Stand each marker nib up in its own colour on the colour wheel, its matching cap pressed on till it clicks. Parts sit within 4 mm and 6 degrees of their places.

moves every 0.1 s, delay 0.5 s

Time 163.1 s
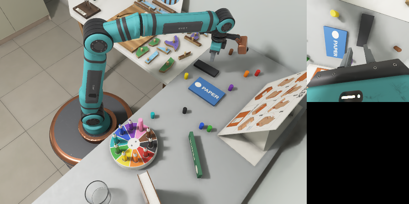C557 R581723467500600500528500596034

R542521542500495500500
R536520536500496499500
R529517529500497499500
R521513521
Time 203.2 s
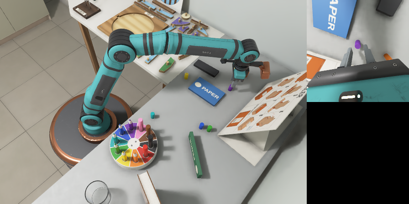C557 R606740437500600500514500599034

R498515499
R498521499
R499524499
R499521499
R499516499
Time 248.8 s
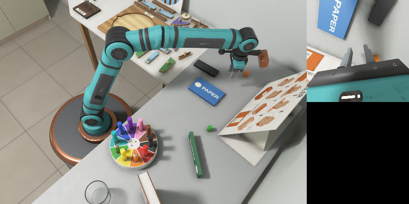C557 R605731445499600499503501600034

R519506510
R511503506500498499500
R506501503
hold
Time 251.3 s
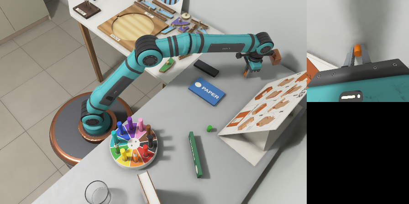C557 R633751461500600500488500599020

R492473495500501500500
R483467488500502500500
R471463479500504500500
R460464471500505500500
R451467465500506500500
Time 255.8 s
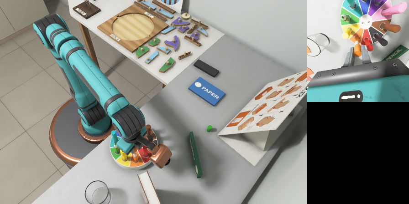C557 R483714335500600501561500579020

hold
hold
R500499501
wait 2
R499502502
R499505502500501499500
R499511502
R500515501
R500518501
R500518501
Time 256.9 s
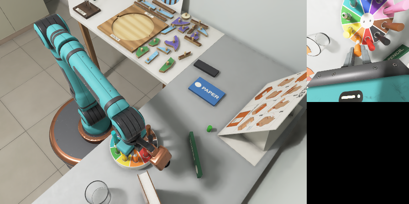C557 R483715334500600500561500579020

R499516501
R499514501
R499513501
R499512501
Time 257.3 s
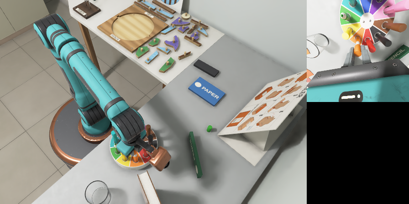C557 R483718334500600500562499579020

hold
hold
R500502501
R500499500
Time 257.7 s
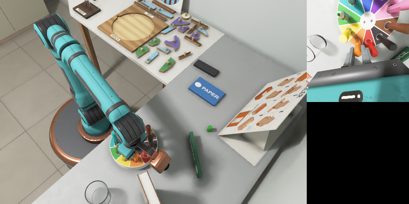C557 R483724334500600501562499579020

R499498501
R499498501500500500500
R499498501
hold
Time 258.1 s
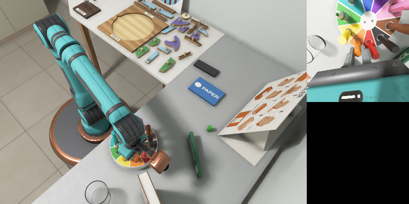C557 R483726334500600500562500579020

hold
R499499501500500500514
hold
hold
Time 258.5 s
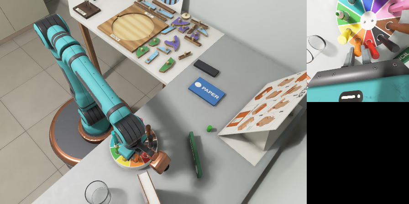C557 R483726334500600501562500579020

hold
R500496501
R500490501
R500481501
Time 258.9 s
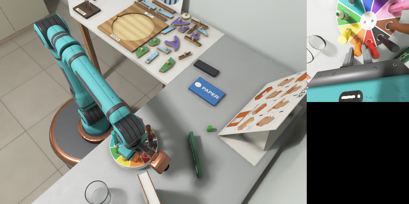C557 R483726334500600500562500579033

R500470501
R505464504500501500500
R514464509500504500500
R527471515500507500500
R540481521500510500500
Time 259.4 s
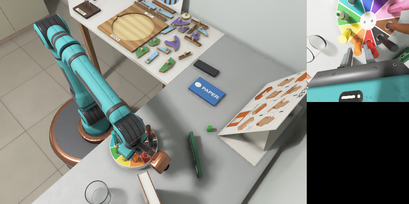C557 R483724334500600500562500579034

R551491525500513500500
R557500528500515500500
R561507530500516500500
R562512530500516499500
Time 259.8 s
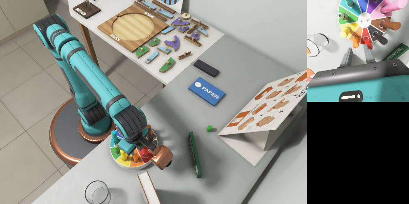C557 R486714335500600500563500577034

R562515530500515499500
R561518530500515499500
R561520530500516499500
R560521529500516499500
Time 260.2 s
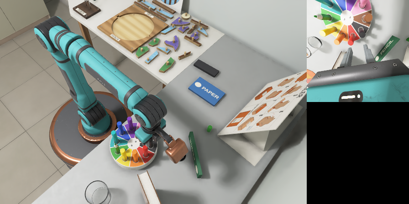C557 R502711343499600500574500567034

R560522529501516499500
R559524528501516499500
R559526528501515500500
R558527528500515500500
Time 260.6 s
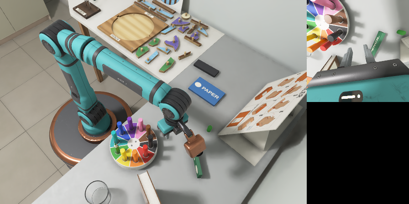C557 R523716353500600500585500553034

R555527527500514500500
R549527525500513499500
R541525521500511499500
R533523517500509499500
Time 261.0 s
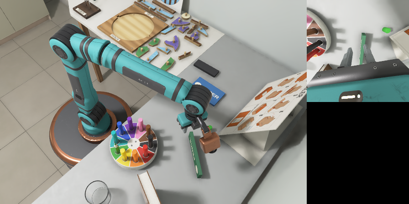C557 R543724362500600500593500536034

R524518513500507500500
R516513508500505500500
R509507505
R504503502
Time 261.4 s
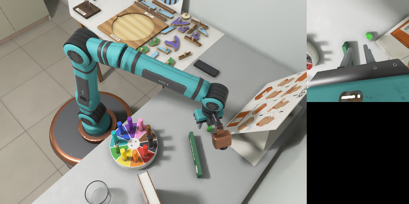C557 R561733370500600500598500521034

hold
hold
hold
hold
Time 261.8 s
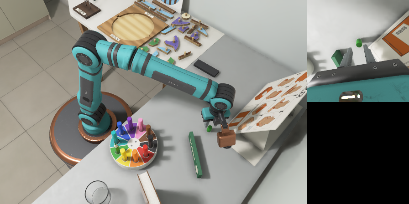C557 R569739375499600500599501513034

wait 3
R499498499
hold
hold
R499499500
hold
R499500501
R499507501
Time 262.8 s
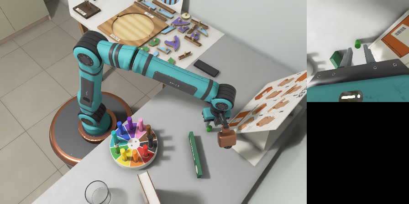C557 R570740375500600500599500513034

R499515501
R499522501
R499525501
R498522500
R499517500
R499510500
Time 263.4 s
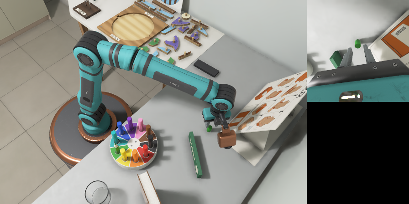C557 R570741375500600500599500513034

hold
hold
hold
R499498500500501500466
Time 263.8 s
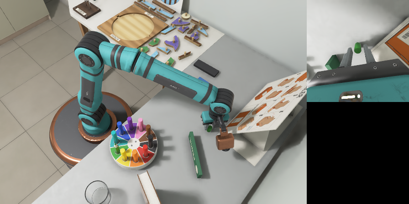C557 R570748375500600500599500513034

hold
hold
R499499500
hold
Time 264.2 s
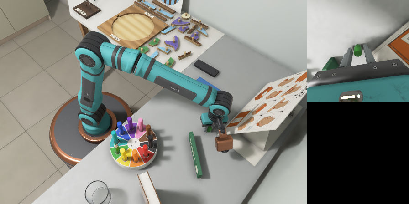C557 R569751375500600500599500513034

hold
R499498500
R499493500
R498487500
R495475500500499499500
R489465498
R477457495500497500500
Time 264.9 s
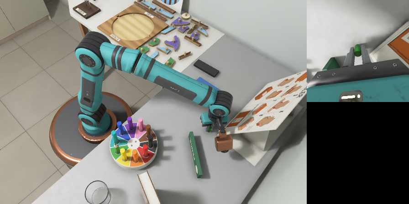C557 R569751375500600500599500512020

R464454492501495500500
R453454490501493500500
R446458488500493500500
R442462487500492500500
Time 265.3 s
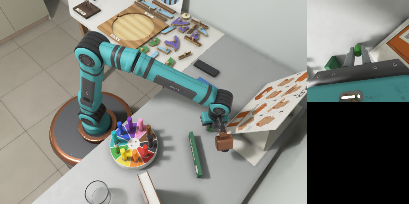C557 R569748375500600500599500512020

R440465486500492501500
R439468486500492501500
R438469485500492500500
R437472485500492500500
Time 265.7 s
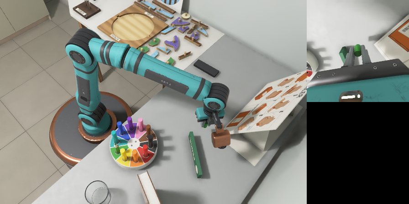C557 R560734372500600501599500517020

R436473485500491500500
R435476485499491501500
R435479484499491501500
R434483483499491501500
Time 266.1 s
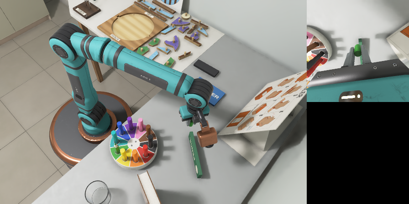C557 R541722368500600501597499526020

R433487483500491500500
R433493482500491500500
R433498481500491500500
R434503479499491501500
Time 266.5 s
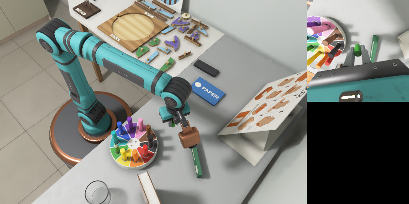C557 R517713362500600501593499536020

R435507479499491501500
R440510480499491501500
R446511482499492500500
R455510484499493500500
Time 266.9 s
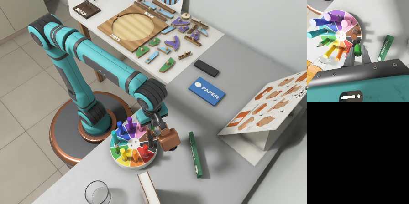C557 R498709357501600501589499545020

R463508487499495500500
R474506491
R483504494500498501500
R490502497
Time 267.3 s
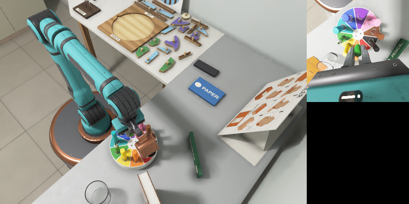C557 R477711350500600501584499554020

hold
hold
hold
hold
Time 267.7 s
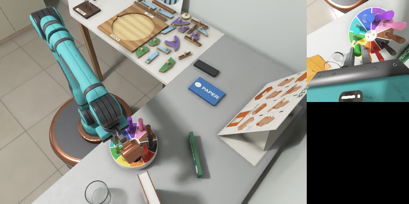C557 R464714345501600500581499559020

hold
hold
R500499501
hold
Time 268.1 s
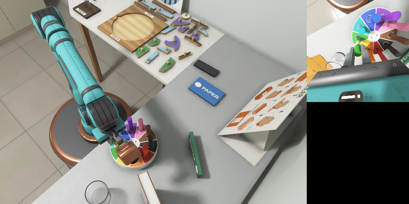C557 R462715344500600501580500560020

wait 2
R499502501
R499506501
R499512501
R500517501
R500519500
R499519501
R499516500
R499513501
R499512501
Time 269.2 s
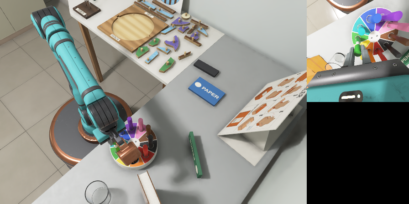C557 R462717344500600501580500560020

R500512501
hold
hold
R499503501500500500500
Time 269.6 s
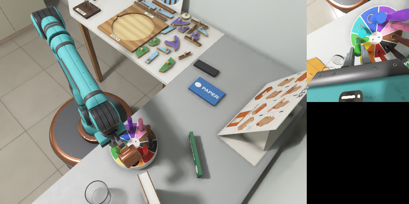C557 R462723344500600501580500560020

R499500501
R499499501
hold
hold
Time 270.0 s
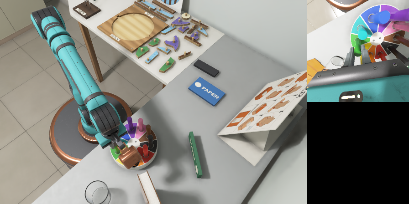C557 R462726344500600500580500560020

R499499501500500500524
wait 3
R499498501
R499493500
R499485500
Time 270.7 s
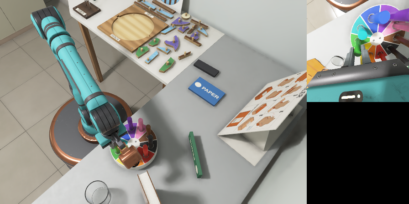C557 R462726344500600500580500560029

R500472500
R500462501
R499455501
R499454501
R499460500
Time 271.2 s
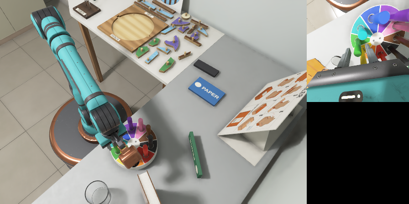C557 R462725344500600500580500560044

R499470501
R499482501
R499491501
hold
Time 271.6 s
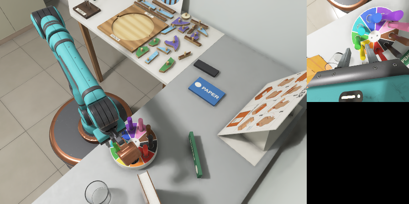C557 R462715344500600500580500560044

hold
hold
R499499501500500500540
R499499501500500500540
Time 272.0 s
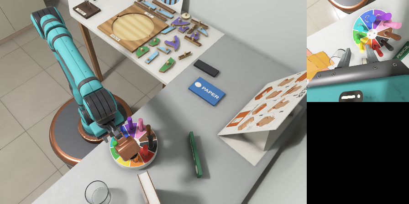C557 R462704344500600500580500560044

R499499500500500499540
R499499500500500499536
hold
hold
hold
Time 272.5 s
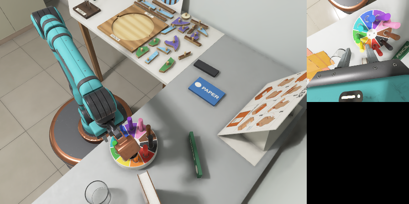C557 R462703344500600500580500560053

hold
hold
hold
hold
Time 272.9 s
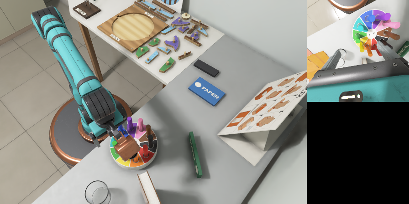C557 R462703344501600500580500560110

hold
hold
hold
hold
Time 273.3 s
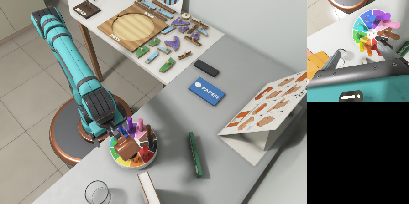C557 R462703344501600500580499560110

hold
hold
hold
hold
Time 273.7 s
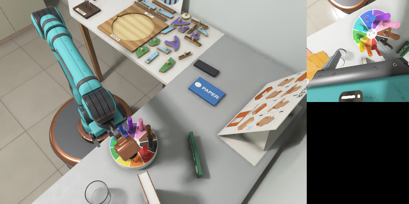C557 R462703344501600500580499560110

done
